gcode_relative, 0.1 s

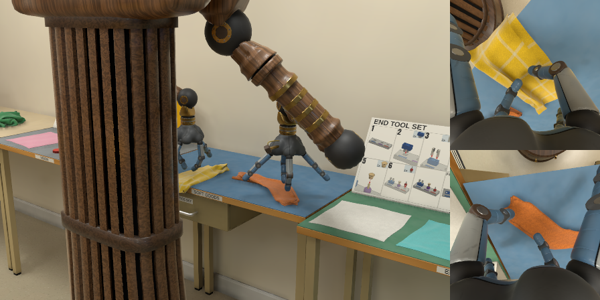R 482 -203 204, 0 0 -100, 79 62 0, 66, tips 0 -43 178, 146 0 158, 0 43 179, -146 0 158. L 480 253 181, 1 0 -100, -6 100 -1, 25, tips 0 22 177, 143 0 160, 0 -22 177, -144 0 159. Base. Camera -1061 -1095 795, 77 58 -26, 60 -80 0

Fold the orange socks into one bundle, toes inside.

T1 G91 G1 X0.0 Y0.0 Z0.0 A0.0 B0.0 C0.0 S66.2
T2 G91 G1 X-2.3 Y0.8 Z-5.4 A0.0 B0.0 C0.0 S18.8
T2 M100 (thumb) 0.0 -4.4 -1.7
T2 M100 (index) -3.1 0.0 2.8
T2 M100 (middle) 0.0 7.1 -3.1
T2 M100 (ring) 4.6 0.0 3.8
